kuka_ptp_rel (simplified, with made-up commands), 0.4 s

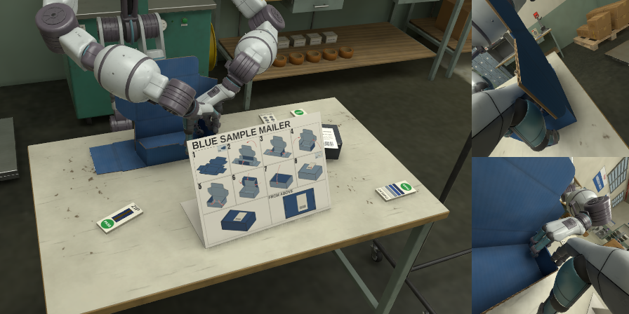R joints 81 16 -78 59 109 -77 -96, 735 53 93, 4 11 -99, -61 79 7, 117, tips 21 -12 152, 30 127 154, 7 123 156. L joints 47 38 -43 97 76 -69 -48, 621 110 46, 0 -2 -100, -13 99 -2, 32, tips 22 -32 153, 30 -84 154, 5 -84 154. Torso joints 532. Base. Camera 1907 -372 1019, -71 33 -62, 37 93 8

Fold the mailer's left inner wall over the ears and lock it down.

R: PTP_REL {A1 1.13, A2 0.29, A3 -0.86, A4 0.90, A5 1.15, A6 0.06, A7 0.91}
R: GRIP(118.7)
R: SET_middle({middle_x -2.4, middle_y 8.7, middle_z -2.7})
L: PTP_REL {A1 -0.12, A2 -0.07, A3 -0.06, A4 -0.26, A5 0.05, A6 0.06, A7 -0.17}
SET_torso({t1 0.9})
